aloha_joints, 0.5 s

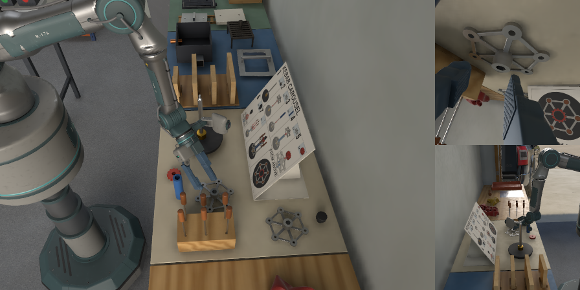R joints 19 68 106 57 -45 -7, 540 -329 62, 25 -71 -66, 94 33 -1, 46. Torso joints 375. Base. Camera 291 -896 944, 28 59 -75, 90 -43 1
[0.328, 1.192, 1.843, 0.989, -0.792, -0.126, 0.51, 0.375, 0.000, 0.000, 0.000]

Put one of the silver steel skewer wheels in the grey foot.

[0.384, 1.284, 1.703, 0.966, -0.758, -0.174, 0.51, 0.375, 0.000, 0.000, 0.000]
